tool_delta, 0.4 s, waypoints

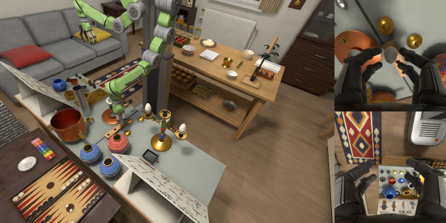R -592 601 1317, 0 100 0, 87 0 -50, 65, tips 18 -40 146, 18 40 146, -18 40 146, -18 -40 146. L -231 797 671, 0 100 0, 42 0 -91, 35, tips 19 25 147, 18 -26 146, -18 -25 147, -18 25 147. Base. Camera 883, 7 72 69, 100 -10 0

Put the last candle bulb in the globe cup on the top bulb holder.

R500500500500500500501t500500500i500500500m500499500r500500500 L500501524500500500487t500491500i500508500m500509500r500492500 B500500500
